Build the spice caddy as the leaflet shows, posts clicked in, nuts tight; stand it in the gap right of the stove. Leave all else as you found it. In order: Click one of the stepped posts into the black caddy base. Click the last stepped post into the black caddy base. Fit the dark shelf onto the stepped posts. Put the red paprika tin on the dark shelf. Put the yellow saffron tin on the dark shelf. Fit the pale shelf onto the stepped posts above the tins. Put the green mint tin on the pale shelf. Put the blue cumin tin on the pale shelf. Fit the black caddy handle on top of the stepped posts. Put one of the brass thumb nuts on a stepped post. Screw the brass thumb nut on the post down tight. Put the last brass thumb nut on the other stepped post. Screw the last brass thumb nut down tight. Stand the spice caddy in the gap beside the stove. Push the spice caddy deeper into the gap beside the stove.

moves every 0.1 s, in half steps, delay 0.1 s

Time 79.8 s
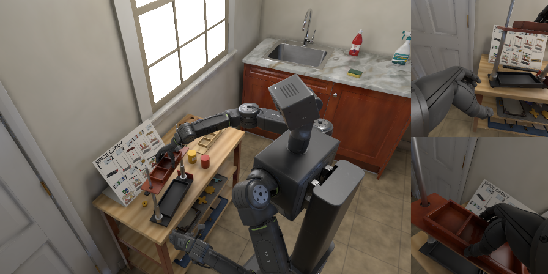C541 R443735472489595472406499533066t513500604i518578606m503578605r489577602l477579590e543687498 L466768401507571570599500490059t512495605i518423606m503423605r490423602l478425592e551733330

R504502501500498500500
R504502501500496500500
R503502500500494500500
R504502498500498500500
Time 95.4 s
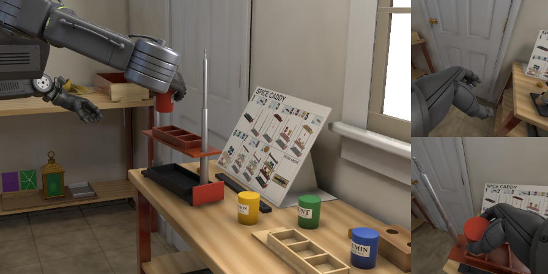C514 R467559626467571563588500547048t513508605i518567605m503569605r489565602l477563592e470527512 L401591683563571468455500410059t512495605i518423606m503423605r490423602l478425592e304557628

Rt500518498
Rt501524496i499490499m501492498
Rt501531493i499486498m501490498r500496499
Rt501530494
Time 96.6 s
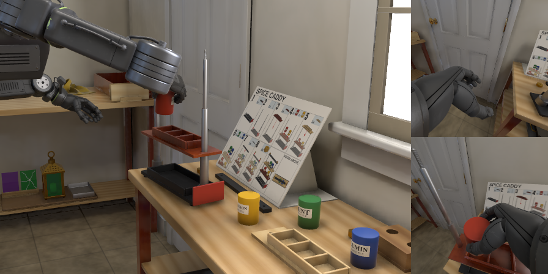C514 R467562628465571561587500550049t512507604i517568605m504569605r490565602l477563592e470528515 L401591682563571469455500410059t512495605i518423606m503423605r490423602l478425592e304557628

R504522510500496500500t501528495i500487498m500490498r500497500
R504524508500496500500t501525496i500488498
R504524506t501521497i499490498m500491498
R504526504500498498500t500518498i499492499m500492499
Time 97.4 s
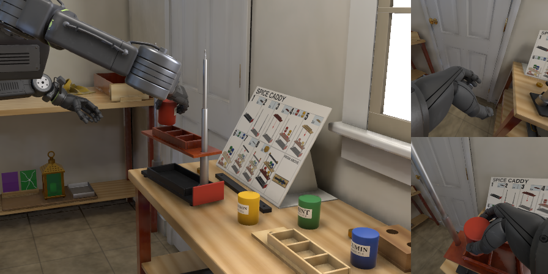C514 R469570631462571560584500554048t513507605i517568606m503569606r489564602l477563592e470532517 L400591682563571469455500410059t512495605i518423606m503423605r490423602l478425592e304557628

Rt501526495i499488498m500491498r500497499
Rt501527495m500490498
Rt501524496i499489498m500491498
R498500498498500498500t500517498i500492499m500492498r500498500
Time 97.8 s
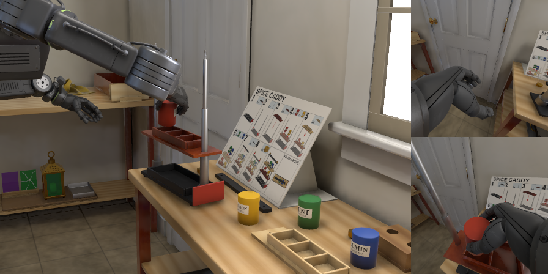C514 R469571631462571560584500554047t513508605i517568605m503569605r489565602l477563592e469532518 L400591682563571469455500410059t512495605i518423606m503423605r490423602l478425592e304557628

R498504502490500490500t500514499i500493500m500493499
R498512504484500486500t500512499i500494500m501494499
R498520506484500486500e508494526
R498528504488500490500t500514499
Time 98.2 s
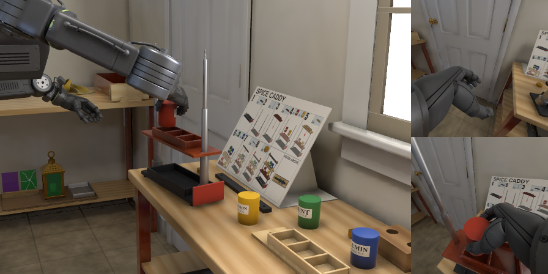C514 R469572632465575557584499554048t513507605i518568606m503569605r489565602l477563592e470532519 L400591682563571469455500410059t512495605i518423606m503423605r490423602l478425592e304557628

R498532500t500516498i500493499
R498530498t501524496i499489498m500491498r501497499
R498526498t500521497i499490498m500492498
R498518498t500519498i499492499
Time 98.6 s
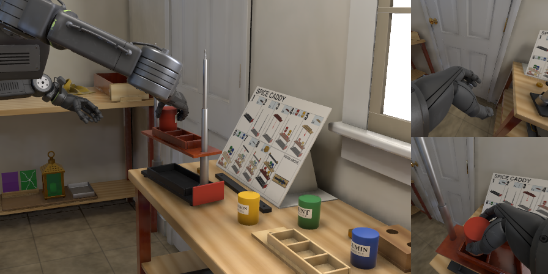C514 R469577632468579553584498554048t513508605i518567605m504569605r489564602l477563592e470533522 L400591682563571469455500410059t512495605i518423606m503423605r490423602l478425592e304557628

R498510498t500517498i500493499r500498500
Rt500516499m500493499r500499500
Rt500515499
R498500498
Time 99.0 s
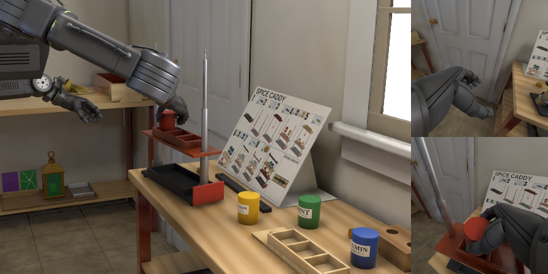C514 R469579632468579553584498554048t513508605i518568605m503568605r489564602l477563592e469534522 L400591682563571469455500410059t512495605i518423606m503423605r490423602l478425592e304557628

Rt500521497i500491499m500492498r501498500
Rt501528495i499487499m501490498r501497500
hold
Rt500517498i500492499m500494499r500498500
Rt500502500i500499500m500499500r500499500
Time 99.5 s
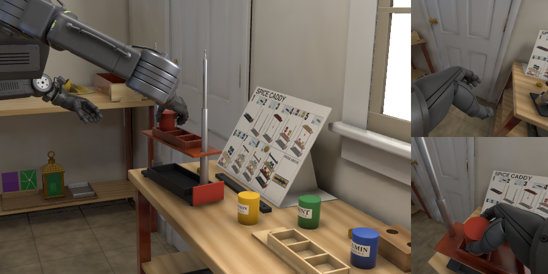C514 R469580632468579552584498554049t514507605i518568606m503569605r489564602l477563592e469534522 L400591682563571469455500410059t512495605i518423606m503423605r490423602l478425592e304557628

Rt500499500i500501500m500501500r500501500l500501500
Rt500498500i500501500m500501500r500502500l500502500
Rt499498500i500502500m500502500r500503500l500503500
Rt499498500i500503500m500503500r500503500l500503500
Rt499494500i500508500m500507500r500510500l500510500
Rt500491500i500511500m500510500r500515500l500516497
Rt500493500
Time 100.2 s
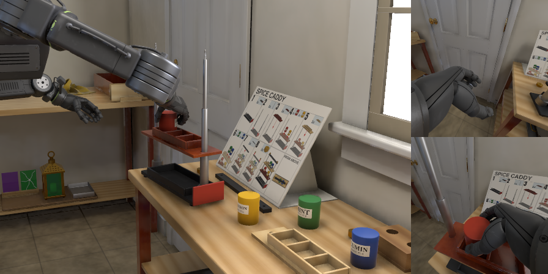C514 R469580632468579552584498554057t513503605i518573606m503573605r489570602l477569592e469534522 L400591682563571469455500410059t512495605i518423606m503423605r490423602l478425592e304557628

Rt500497500
Rl499503499
Rm500501500
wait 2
R504478488
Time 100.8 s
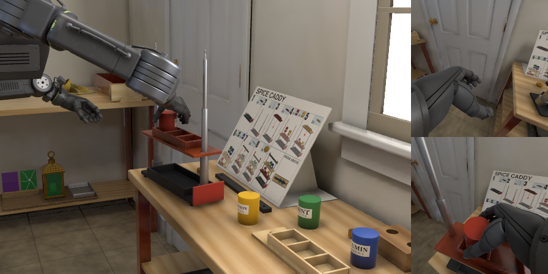C514 R469580632468579552584498554072t513497605i518581606m503581605r489582602l477583589e469534522 L400591682563571469455500410059t512495605i518423606m503423605r490423602l478425592e304557628

R512456478
R520434466
R524420458e514436456
R518410460506494498500
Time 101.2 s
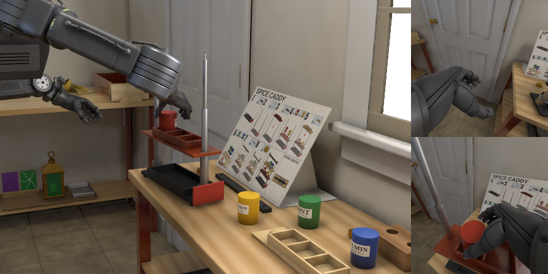C514 R471574629468579553584498554072t513497605i518581606m503582605r489582602l476583589e470530519 L400591682563571469455500410059t512495605i518423606m503423605r490423602l478425592e304557628

R508410466512488494500
R498424476518482490500
R488442480524478488500
R482462480528474486500
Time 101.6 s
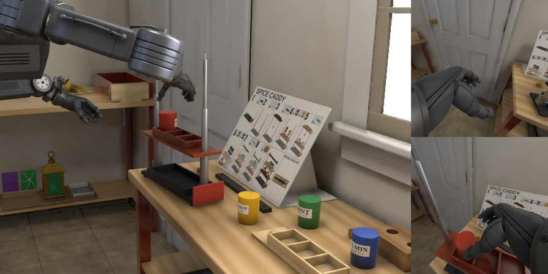C514 R473560624468577555581493558072t513497605i518581606m503582605r489582602l476583589e471521511 L400591682563571469455500410059t512495605i518423606m503423605r490423602l478425592e304557628

R478478476532472486500
R476496466534474486500
R476512454538480488500
R476532434540486492500
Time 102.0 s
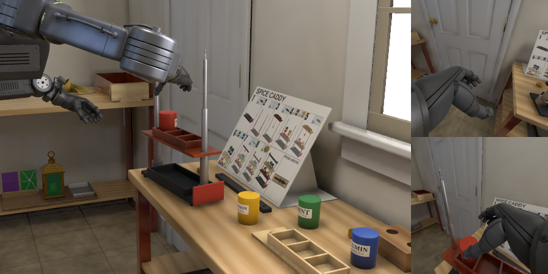C514 R470555620465570563571476566072t513497605i518581606m503582605r489582602l476583589e468521503 L401591682563571469455500411059t512495605i518423606m503423605r490423602l478425592e304557628

R478548412540492496500
R483564390534500500500
R487574378526508506500
R493576372518518512500
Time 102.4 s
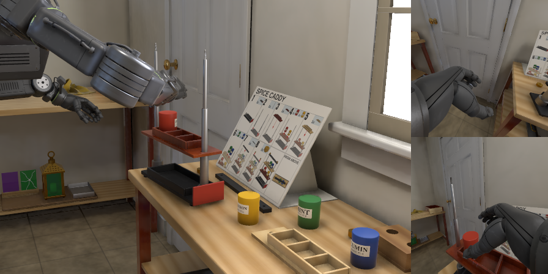C514 R467562606463554576566458562072t513497605i518581606m503582605r489582602l476583589e451534486 L401591682563571468455500411059t512495605i518423606m503423605r490423602l478425592e304557628

R499574370510526516500
R505570372500534520500
R509564376494538522500
R511554384488540524500
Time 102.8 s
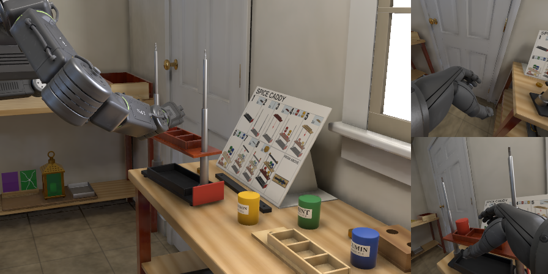C514 R467573587469547583576460551072t513497605i518581606m503582605r489582602l476583589e438535476 L400591682563571469455500411059t512495605i518423606m503423605r490423602l478425592e304557628

R513544394486542524500
R514536404484544524500
R514530412482544522500
R516522416480544522500
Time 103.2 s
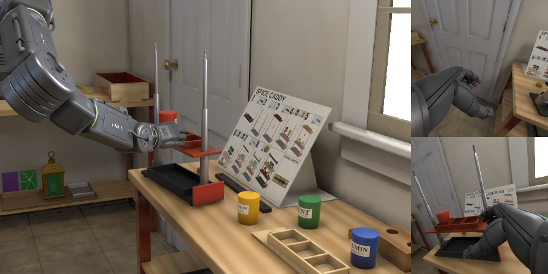C514 R469580570482549585590474534072t513497605i518581606m503582605r489582602l476583589e425532467 L400591682563571469455500411059t512495605i518423606m503423605r490423602l478425592e304557628

R516516420480544520500
R516508422480544520500
R518502424480544518500
R520494426480544518500
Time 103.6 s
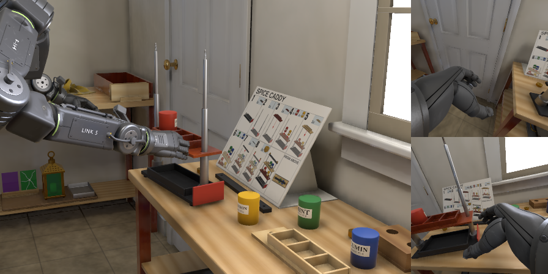C514 R473583557497557582598487513072t513497605i518581606m503582605r489582602l476583589e405537466 L400591682563571469455500410059t512495605i518423606m503423605r490423602l478425592e304557628

R522488430480546518500
R524482434482544516500
R524474440484540514500
R522470448488534510500
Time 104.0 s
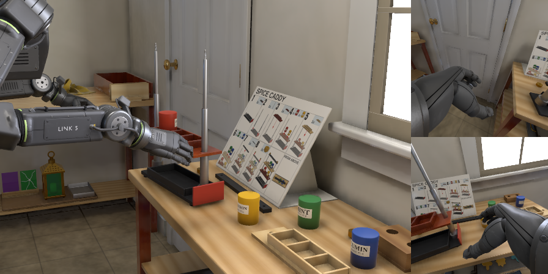C514 R477582545510566574599496490072t513497605i518581606m503582605r489582602l476583589e388546472 L400591682563571469455500410059t512495605i518423606m503423605r490423602l478425592e304557628

R520470458492528508500
R514478472496518504500
hold
hold
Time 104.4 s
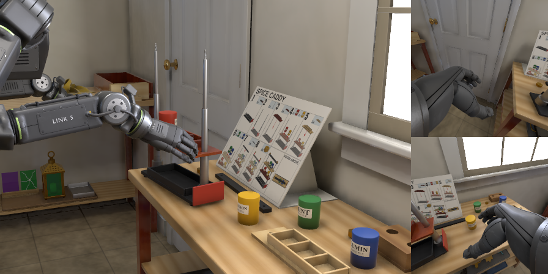C514 R480577537519571568596500474072t513497605i518581606m503582605r489582602l476583589e384551477 L400591682563571469455500410059t512495605i518423606m503423605r490423602l478425592e304557628

hold
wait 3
R502500502
hold
R502502502
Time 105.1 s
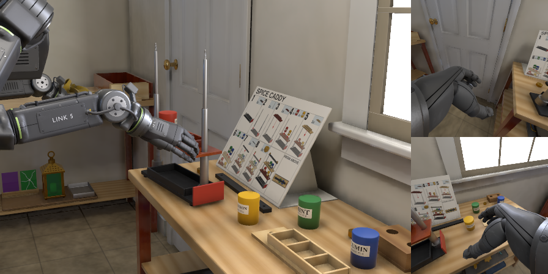C514 R481577537520571568596500472072t513497605i518581606m503582605r489582602l476583589e384551477 L400591682563571469455500410059t512495605i518423606m503423605r490423602l478425592e304557628

hold
hold
hold
hold
B500496500
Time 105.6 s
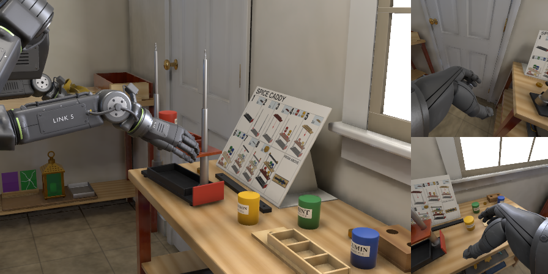C514 R481577537520571568596500472072t513497605i518581606m503582605r489582602l476583589e384551477 L400591682563571469455500410059t512495605i518423606m503423605r490423602l478425592e304557628

B501490500
R502500498 B502483500
B503476500
B503468500
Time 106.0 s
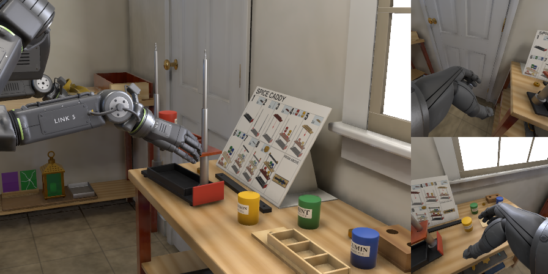C514 R483576533520571568596500472072t513497605i518581606m503582605r489582602l476583589e386551474 L402591678563571468455500411059t512495605i518423606m503423605r490423602l478425592e306557625

B504462500
B505457500
B505452500
B505447500
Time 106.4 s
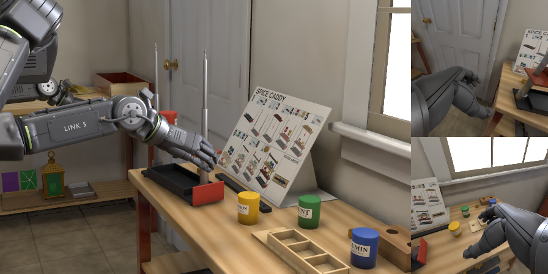C514 R492577517520571568596500472072t513497605i518581606m503582605r489582602l476583589e394551460 L411591662563571469455500410059t512495605i518423606m503423605r490423602l478425592e314557611

B506442500
B506439500
B507436500
B507435500
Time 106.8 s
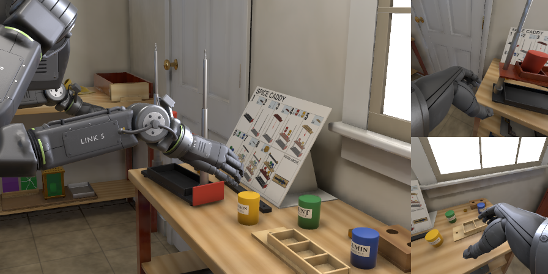C514 R505577495520571568596500472072t513497605i518581606m503582605r489582602l476583589e407551438 L424591640563571469455500411059t512495605i518423606m503423605r490423602l478425592e326557589

B507433500
B507433500
B507433500
B507435500
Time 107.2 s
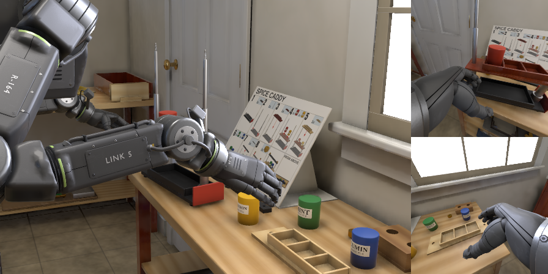C514 R520577469520571568596500472072t513497605i518581606m503582605r489582602l476583589e421551412 L439591614563571469455500410059t512495605i518423606m503423605r490423602l478425592e341557564

B507437500
B506439500
B506443500
B505447500
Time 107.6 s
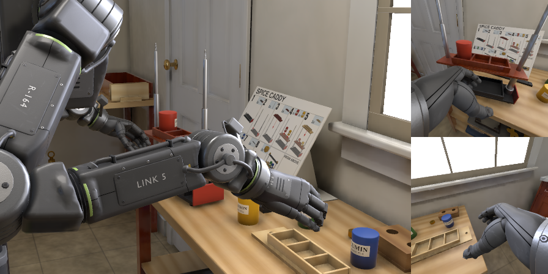C514 R534577445519571568596500472072t513497605i518581606m503582605r489582602l476583589e435551388 L453591590563571469455500410059t512495605i518423606m503423605r490423602l478425592e355557539

B505452500
B504457500
B504463500
B503469500
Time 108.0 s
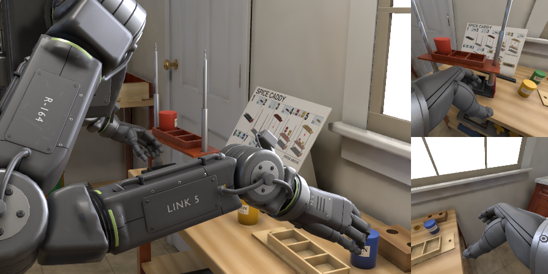C514 R544577427519571568596500472072t513497605i518581606m503582605r489582602l476583589e446551369 L463591572563571469455500410059t512495605i518423606m503423605r490423602l478425592e365557520

B503476500
B502483500
B501490500
hold
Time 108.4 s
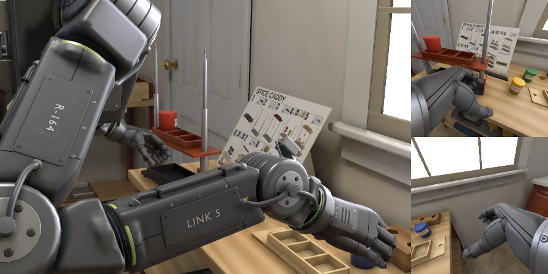C514 R549577419519571568596500472072t513497605i518581606m503582605r489582602l476583589e452551360 L468591564563571469455500410059t512495605i518423606m503423605r490423602l478425592e371557511

hold
L522488502t500501500e514514506
L548474496t500508500i500495500m500495500r500495500l499494498e526524522
L582456492502500500500e552546530
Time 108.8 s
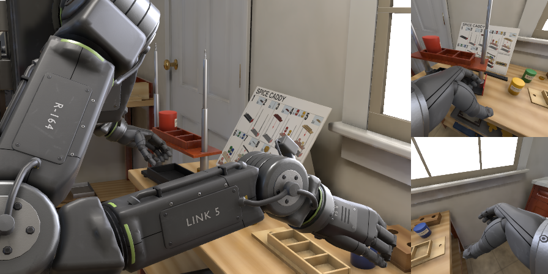C514 R549577419520571568596500472072t513497605i518581606m503582605r489582602l476583589e452551359 L469590564563571468455500411060t512496605i518423606m503423605r490423602l478425591e372557510

L604444490504500500500l499494498
L616436493504500498500
L622432493506500498500
L622430491508500498500
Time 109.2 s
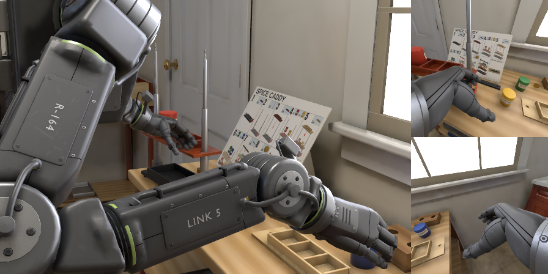C514 R549577419520571568596500472072t513497605i518581606m503582605r489582602l476583589e452551359 L489580562563571470455502411072t512503605i518418606m503419605r490418602l477419589e388569517

L624430491508500498500e622544563
L624430489510500498500e624530567
L624432489512500496500e630522559
L622432489514498496500
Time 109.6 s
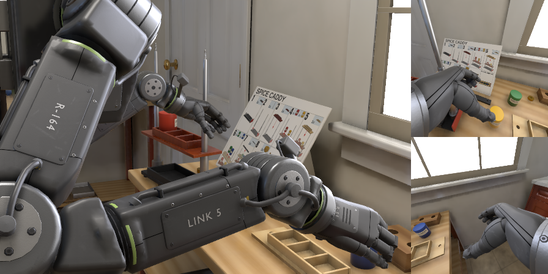C514 R549577419520571568596500472072t513497605i518581606m503582605r489582602l476583589e452551359 L507570561564572473455506411072t512503605i518418606m503419605r490418602l477419589e404575524

L622430489514498494500e634504545
L622430487516496494500e630490549
L622430487518496494500e628482539
L620430487522492492500e624474535
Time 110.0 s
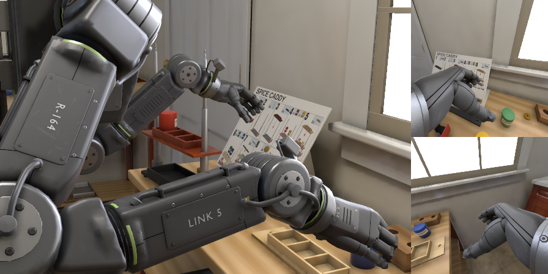C514 R549577419520571568596500472072t513497605i518581606m503582605r489582602l476583589e452551359 L528559559566573480457515411072t512503605i518418606m503419605r490418602l477419589e426576532

L620430487524490490500e618468531
L616430487528488488500e608460533
L610432487530486484500e598458524
L590442490534486482500
